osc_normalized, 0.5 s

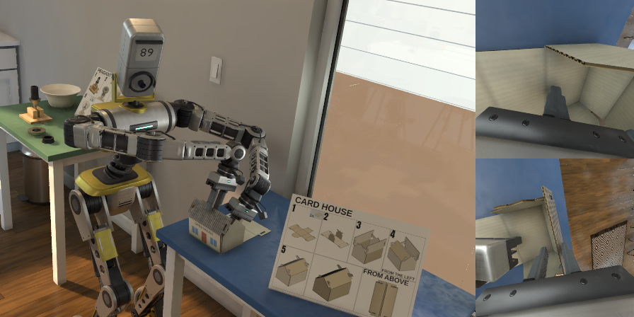R 435 68 910, 2 -38 -92, 4 -92 38, 28. L 445 136 798, -18 -51 -84, -12 -84 54, 0. Base. Camera 1525 -984 1747, -63 67 -39, 69 72 11

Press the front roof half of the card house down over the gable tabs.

[-0.003, 0.016, 0.017, 0.499, 0.022, 0.002, 0.50, 0.000, 0.000, 0.000, 0.000, 0.000, 0.000, 1.00, 0.000, 0.000, 0.000]
